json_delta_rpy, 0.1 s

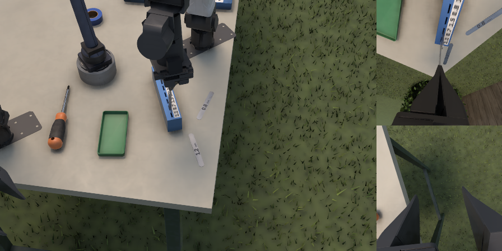R 346 -349 115, 36 35 -87, 65 -76 -4, 75. L 262 68 148, 26 -9 -96, 32 95 0, 0. Camera 898 -306 970, -50 34 -80, 55 83 0

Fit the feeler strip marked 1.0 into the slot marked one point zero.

{"left": {"position": {"x": -2.7, "y": -4.8, "z": 6.6}, "rotation": {"roll": -0.3, "pitch": -0.2, "yaw": -0.2}}}
